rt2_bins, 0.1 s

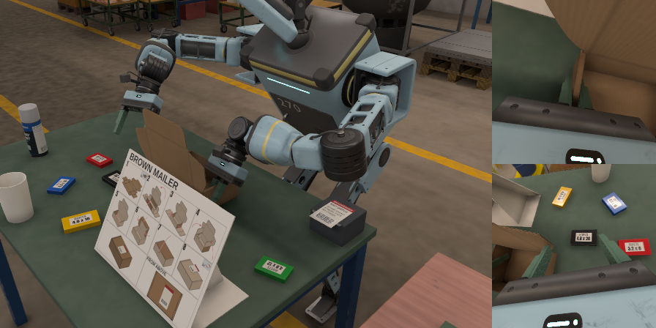R 596 -233 139, 66 28 -70, 34 -94 -6, 90. L 547 67 26, 63 1 -78, 2 -100 0, 8. Base. Camera 1154 882 727, -58 -64 -50, -74 67 0

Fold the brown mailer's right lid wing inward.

0 140 126 129 130 127 132 46 128 128 128 128 128 128 237 128 128 128
